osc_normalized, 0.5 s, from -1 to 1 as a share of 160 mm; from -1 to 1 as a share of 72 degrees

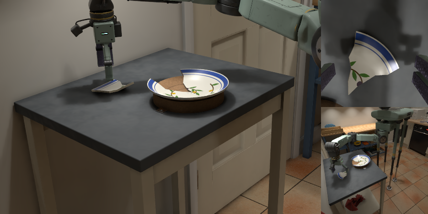R 837 -25 50, 0 -1 -100, 55 -84 1, 114. Base. Camera 190 1085 496, 37 -84 -40, -92 -39 -5

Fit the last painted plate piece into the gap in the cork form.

[0.002, -0.003, -0.198, 0.002, -0.006, 0.001, -0.78, 0.000, 0.000, 0.000]
